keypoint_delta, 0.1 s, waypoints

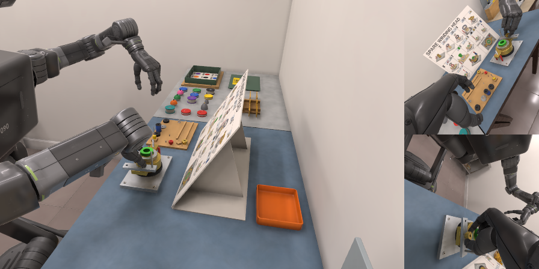R -160 450 625, 32 87 38, -74 -2 67, 6, tips 14 31 125, 16 60 125, 6 44 74, -10 40 66, -21 39 59. L -192 372 976, 0 100 0, -82 0 57, 61, tips 15 -9 124, 24 -85 126, 6 -85 125, -10 -40 66, -21 -40 59. Base. Camera 533, 2 50 87, 100 -3 0

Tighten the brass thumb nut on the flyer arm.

R480500533524501433555501437t502516495i502487495m500500494r500500493l501500495 L500499501500501499498501497t500500500i500500500m500500500r500500499l499500499 B500500500
